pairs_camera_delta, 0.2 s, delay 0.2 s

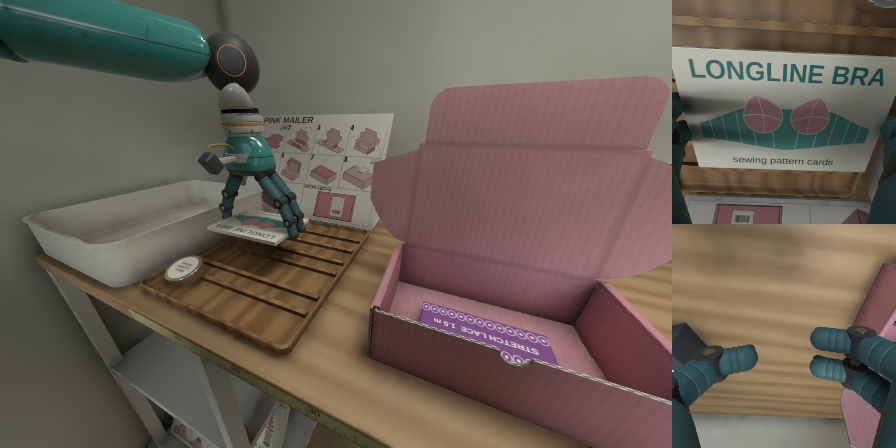R 399 53 67, 5 79 62, -97 -11 22, 36, tips 0 -27 129, 12 26 131, -12 26 131. L -138 -4 407, 2 90 43, -91 -16 38, 126, tips 0 82 141, 12 -79 143, -12 -79 143. Base. Head 24 24. Camera 240, 0 -91 -41

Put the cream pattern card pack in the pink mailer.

R: position x=+0 y=+0 z=+0 grip=+1 thumb thumb_x=+0 thumb_y=+0 thumb_z=+0 index index_x=+0 index_y=+0 index_z=+0 middle middle_x=+0 middle_y=+0 middle_z=+0 | L: position x=+27 y=-21 z=-41 grip=-1 thumb thumb_x=+0 thumb_y=-13 thumb_z=+5 index index_x=+0 index_y=+10 index_z=+4 middle middle_x=+0 middle_y=+10 middle_z=+4 | base forward=+0 left=+0 turn_left=+0.0 | head pan=-0.1 tilt=+0.0
